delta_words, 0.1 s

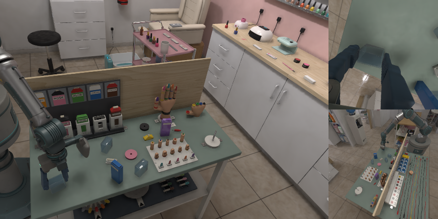R -307 832 537, 2 100 -2, 78 0 62, 58. Base. Camera 878, 7 63 77, 99 -12 0

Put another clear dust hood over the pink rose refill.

R up 7 tipaway 0 close 3 B500500500
